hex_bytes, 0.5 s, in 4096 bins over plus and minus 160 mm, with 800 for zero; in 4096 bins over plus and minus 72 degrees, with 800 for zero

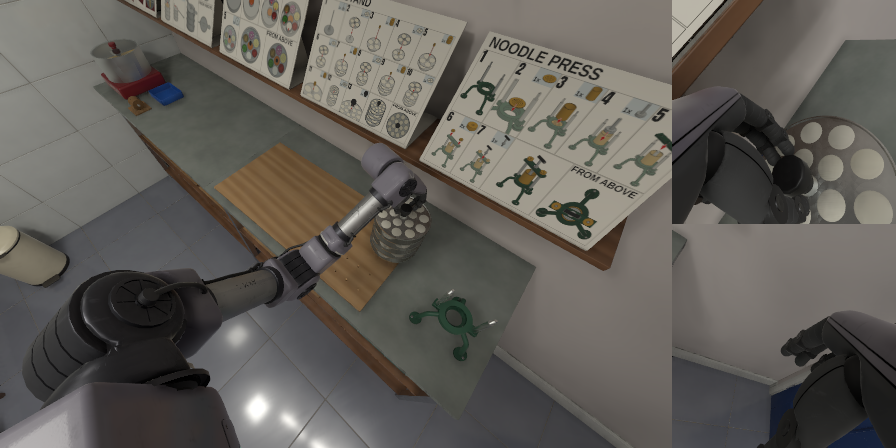R 478 567 -134, 7 99 -11, 89 -1 45, 96, tips 15 -12 123, 26 105 124, 5 106 125, -16 106 122, -40 102 103. L 206 607 453, 0 100 -1, -94 0 -35, 38, tips 15 -21 124, 23 -74 125, 5 -73 125, -11 -40 65, -27 -38 59. Base. Head 56 57. Camera 850, 0 84 55, 100 0 0

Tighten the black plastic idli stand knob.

8008008008008008000008008008008008008008008008008008008008008008007F97F87FC7FF8031609B4800800800800800800800800800800800800800800800800800800800800
